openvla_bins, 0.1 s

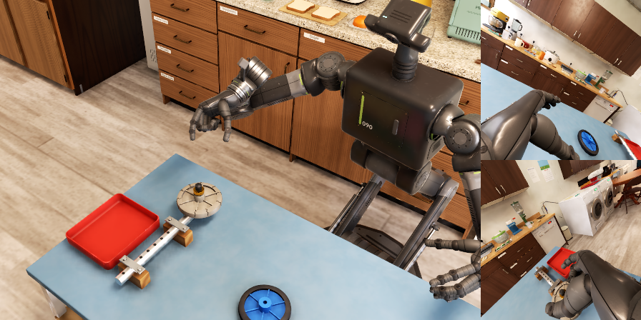R -81 -62 1287, -9 95 -30, -99 -4 15, 49, tips 15 3 125, 15 91 125, 6 43 74, -10 40 66, -21 39 59. L 396 212 1011, -92 16 36, 21 -56 80, 96, tips 15 12 123, 21 -106 124, 4 -106 125, -13 -107 122, -28 -104 102. Base. Camera 1899, 0 -75 -66

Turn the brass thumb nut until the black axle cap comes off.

126 135 129 134 138 136 132 128 128 128 128 128 128 128 128 128 128 128 128 128 128 128 128 128 128 128 128 128 255 128 128 128 128 128 128 128 128 128 128 128 128 128 128 128 128 128 128
